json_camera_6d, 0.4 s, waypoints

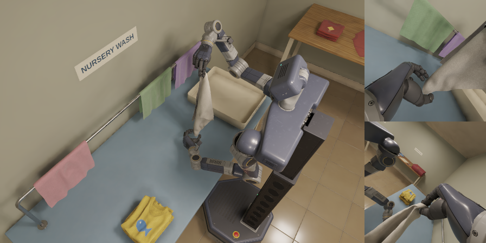R 95 -232 1292, -17 87 47, -30 41 -86, 0, tips 14 35 126, 23 47 125, 8 49 126, -10 43 56, -22 41 51. L 78 75 1624, 47 -42 78, 86 41 -29, 44, tips 15 -16 124, 24 -76 125, 6 -75 126, -10 -40 67, -21 -39 59. Base. Camera 2218, 3 -61 -79
{"right": {"position": [0.095, -0.232, 1.292], "rotation": [0.937, 0.289, -0.194, -0.304, 0.410, -0.860], "gripper": 0.000, "thumb": [0.014, 0.035, 0.126], "index": [0.023, 0.047, 0.125], "middle": [0.008, 0.049, 0.126], "ring": [-0.010, 0.043, 0.056], "little": [-0.022, 0.041, 0.051]}, "left": {"position": [0.078, 0.075, 1.624], "rotation": [0.198, -0.805, -0.560, 0.862, 0.415, -0.290], "gripper": 0.044, "thumb": [0.015, -0.016, 0.124], "index": [0.024, -0.076, 0.125], "middle": [0.006, -0.075, 0.126], "ring": [-0.010, -0.040, 0.067], "little": [-0.021, -0.039, 0.059]}, "base": [0.000, 0.000, 0.000]}

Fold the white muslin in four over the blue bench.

{"right": {"position": [0.096, -0.233, 1.292], "rotation": [0.937, 0.289, -0.194, -0.304, 0.410, -0.860], "gripper": 0.000, "thumb": [0.017, 0.060, 0.117], "index": [0.020, 0.038, 0.121], "middle": [0.005, 0.038, 0.120], "ring": [-0.010, 0.043, 0.056], "little": [-0.021, 0.041, 0.051]}, "left": {"position": [0.078, 0.075, 1.624], "rotation": [0.198, -0.805, -0.560, 0.862, 0.415, -0.290], "gripper": 0.030, "thumb": [0.015, -0.023, 0.124], "index": [0.024, -0.068, 0.125], "middle": [0.006, -0.065, 0.126], "ring": [-0.010, -0.040, 0.067], "little": [-0.021, -0.039, 0.059]}, "base": [0.000, 0.000, 0.000]}
